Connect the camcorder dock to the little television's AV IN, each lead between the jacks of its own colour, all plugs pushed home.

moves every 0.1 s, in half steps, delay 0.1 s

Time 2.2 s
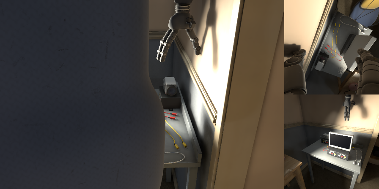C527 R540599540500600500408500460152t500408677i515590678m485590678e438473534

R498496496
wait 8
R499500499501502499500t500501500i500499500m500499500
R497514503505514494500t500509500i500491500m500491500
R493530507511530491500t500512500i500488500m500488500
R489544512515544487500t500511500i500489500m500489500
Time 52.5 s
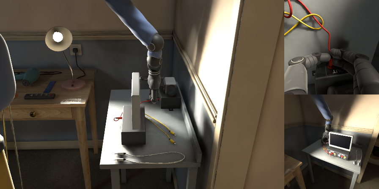C527 R516688596501598520500480598001t500485658i515505660m485512660e441521587

R517496499490500499500t500510495i500492495
R516498501483500498500
R516496501483500498500
R515496498496500499500
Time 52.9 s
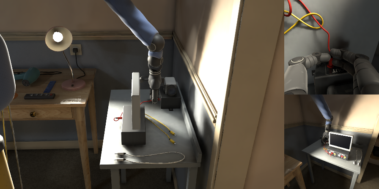C527 R517688596501599516500484599000t500485658i515505660m485512660e441521587

R511496497508500500500
R511494494510498501500
hold
hold
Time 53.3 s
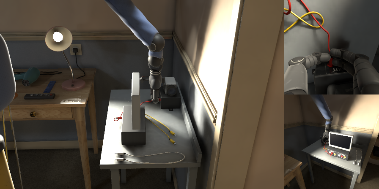C527 R518688596502599517500483599000t500486658i515505660m485512661e442521587

Rt500507497i500494496m500493496
Rt500504499i500496498m500494498
R506496497t500503499i500497498m500496498
R501496499
R500496497500500500500
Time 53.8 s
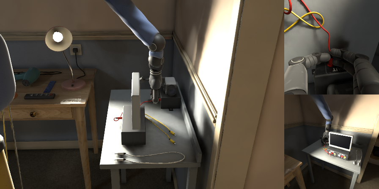C527 R518688596501598518499482598001t500485658i515505661m485513661e442521587

R497496497m500495497
R500496497t500504498i500496497m500494497
hold
Rt500501499i500501498m500498498
Rt500496500i500510499m500504498
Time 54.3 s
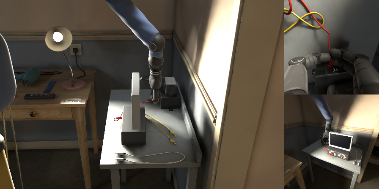C527 R518688596501598517500483598001t500485658i515505661m485513661e442521587

Rt500492500i500513499m500509499
Rt500492500i500515500m500509499
hold
Rm500503500
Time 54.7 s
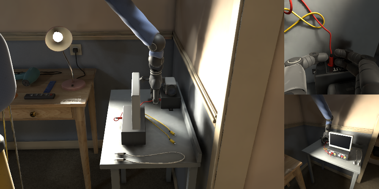C527 R518688596501598517500483598019t500478658i515519660m485521660e442521587

hold
hold
hold
R494476495
R488454486
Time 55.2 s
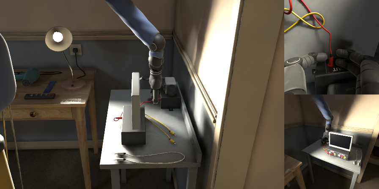C527 R518688596501598517499483598023t500476658i515522660m485522660e442521587

R486440471496498502500
R492438449492496506500
R504440428489496509500
R519446409486498512500
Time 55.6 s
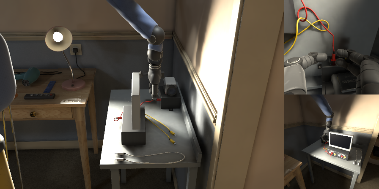C527 R516679592501599516499484599023t500476658i515522660m485522660e436517591

R531458401488502510500
R541470396490508507500
R541488391493514502500
R536504389496518496500
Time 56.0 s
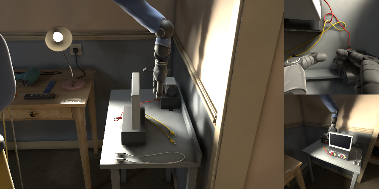C527 R522668571495600507501493600023t500476658i515522660m485522660e440518589

R534516390498524493500
R532522394498528493500
R528526401497532494500
R527530408497536494500
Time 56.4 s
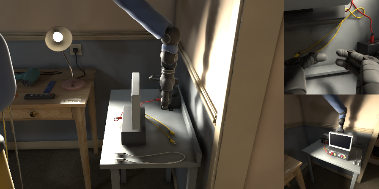C527 R529671548499600506517495598023t500476658i515522660m485522660e448522581

R523530418498536496500
R521530430499534499500
R517526443497532500500e538518456
R512524451497530500500e538508456
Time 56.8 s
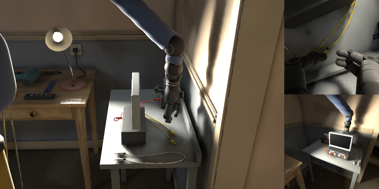C527 R535678531502600504542495591023t500476658i515522660m485522660e457528572

R509516467499520499500e532492462
R502508480500512500500e527486468
R502502486500508500500e526482469
R501502490500508500500e523486472
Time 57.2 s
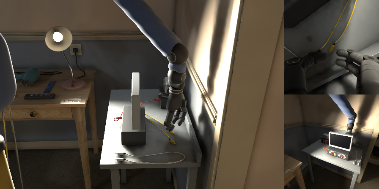C527 R538683523502600503555497583023t500476658i515522660m485522660e463526564

R501500493e517492478
Re508498488
hold
hold
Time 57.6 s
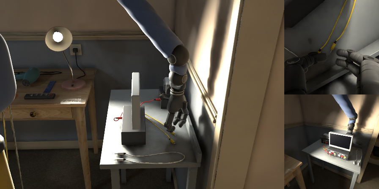C527 R539683521502600503559497581023t500476658i515522660m485522660e466524561

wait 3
R496496499
hold
hold
R488512516
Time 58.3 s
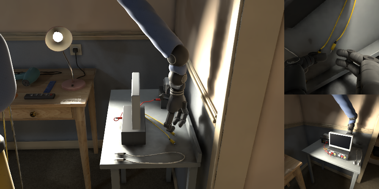C527 R538683521502600503559497581023t500476658i515522660m485522660e466524561

R480528531499500501500
R476536538
R480534533e500510497
R487528520e507510490
